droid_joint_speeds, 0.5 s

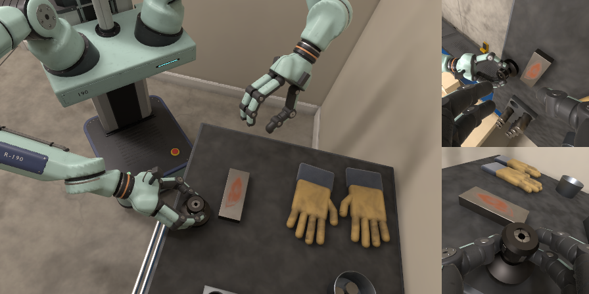R joints 42 61 53 103 132 -9 -134, 725 -61 50, 49 71 -50, 87 -44 23, 35, tips 0 -27 176, 15 36 178, -15 26 178. L joints 32 32 38 91 -10 59 -126, 664 166 208, 21 -68 -71, 31 73 -61, 60, tips 0 42 177, 15 -41 178, -15 -41 178. Torso joints 528. Camera 978 -207 816, -41 34 -85, 53 85 8

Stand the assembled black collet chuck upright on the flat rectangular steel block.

[-0.14, -0.13, 0.03, -0.02, 0.03, -0.06, 0.18, 0.87, 0.000, 0.000, 0.000, 0.000, 0.000, 0.000, 0.000, 0.000, 0.000, 0.00, 0.00, 0.00, 0.00, 0.00, 0.00, 0.00, 0.60, 0.000, 0.000, 0.000, 0.000, 0.000, 0.000, 0.000, 0.000, 0.000, 0.000]
